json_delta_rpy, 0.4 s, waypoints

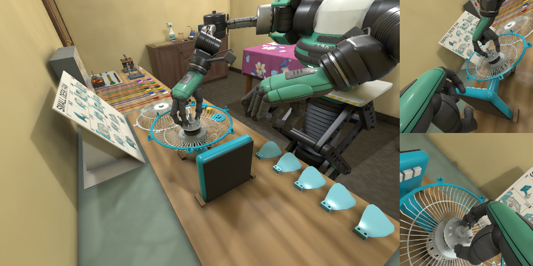R 580 -83 963, 2 3 -100, 97 22 2, 37, tips 16 21 124, 24 68 126, 6 78 125, -10 43 56, -22 42 51. L 521 149 1035, 16 -19 -97, -64 73 -25, 15, tips 17 -26 106, 17 -68 108, 6 -43 74, -10 -41 65, -21 -39 59. Base. Camera 773 372 1246, -36 -74 -57, -87 49 -9

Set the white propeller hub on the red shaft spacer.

{"right": {"position": {"x": 0.1, "y": 0.1, "z": 0.6}, "rotation": {"roll": 0.0, "pitch": 0.1, "yaw": 0.0}, "grip": 0.45, "thumb": {"thumb_x": 0.1, "thumb_y": -3.5, "thumb_z": 0.1}, "index": {"index_x": 0.4, "index_y": 2.9, "index_z": 0.2}, "middle": {"middle_x": 0.0, "middle_y": 2.8, "middle_z": 0.3}, "ring": {"ring_x": -0.2, "ring_y": -0.6, "ring_z": 0.2}, "little": {"little_x": 0.4, "little_y": 0.0, "little_z": 0.0}}, "left": {"position": {"x": 0.0, "y": -0.1, "z": 0.0}, "grip": 0.16, "thumb": {"thumb_x": -0.1, "thumb_y": 0.0, "thumb_z": 0.0}, "index": {"index_x": 0.0, "index_y": -0.2, "index_z": -0.1}, "middle": {"middle_x": 0.0, "middle_y": 0.0, "middle_z": 0.1}, "ring": {"ring_x": -0.1, "ring_y": -0.3, "ring_z": -0.5}, "little": {"little_x": 0.3, "little_y": 0.0, "little_z": -0.1}}, "base": {"forward": 0.1, "left": 0.0, "turn_left": 0.0}}
